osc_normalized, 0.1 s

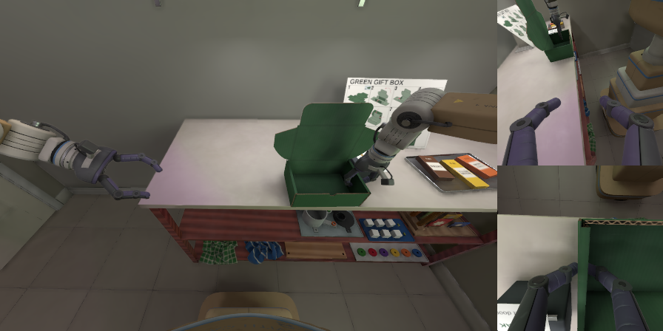R 484 -382 839, 9 0 -100, 2 100 0, 3, tips 0 -8 144, 0 12 145. L 386 259 975, 2 -83 -56, -98 10 -17, 60, tips 0 39 147, 0 -38 146. Base. Head 0 45. Camera 108 1 1313, 70 0 -71, 0 -100 0

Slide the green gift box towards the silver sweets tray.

[0.000, 0.000, 0.006, 0.000, 0.000, 0.000, 1.00, 0.000, -0.032, 0.006, 0.000, 0.038, 0.007, 0.000, 0.000, 0.000, 0.000, 0.000, 0.000, 0.04, 0.000, 0.000, 0.000, 0.000, 0.000, 0.000, 0.000, 0.000, 0.000, 0.000, 0.000]
